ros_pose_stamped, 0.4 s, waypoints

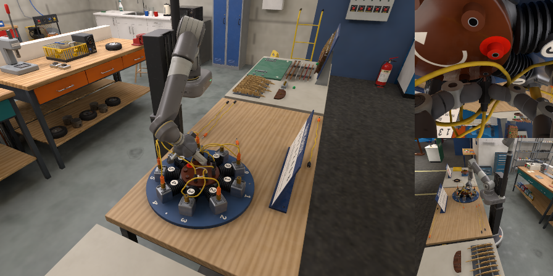R 275 -433 941, 35 49 -80, -79 61 3, 7, tips 0 -15 157, 30 94 176, 0 16 161, -30 94 176. Base. Camera 571 -1275 1644, -25 79 -56, 96 29 0
pose: {position: {x: 0.2746, y: -0.4333, z: 0.9409}, orientation: {x: -0.412, y: 0.854, z: 0.152, w: 0.278}}
gripper: {position: 0.0073}
thumb: {thumb_x: 0.0000, thumb_y: -0.0149, thumb_z: 0.1574}
index: {index_x: 0.0303, index_y: 0.0944, index_z: 0.1762}
middle: {middle_x: 0.0000, middle_y: 0.0157, middle_z: 0.1611}
ring: {ring_x: -0.0303, ring_y: 0.0943, ring_z: 0.1760}
base: {forward: 0.0000, left: 0.0000, turn_left: 0.000}

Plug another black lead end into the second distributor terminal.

pose: {position: {x: 0.2734, y: -0.4313, z: 0.9448}, orientation: {x: -0.410, y: 0.854, z: 0.151, w: 0.282}}
gripper: {position: 0.0000}
thumb: {thumb_x: 0.0000, thumb_y: 0.0085, thumb_z: 0.1411}
index: {index_x: 0.0303, index_y: 0.0950, index_z: 0.1762}
middle: {middle_x: 0.0000, middle_y: -0.0240, middle_z: 0.1278}
ring: {ring_x: -0.0303, ring_y: 0.0952, ring_z: 0.1760}
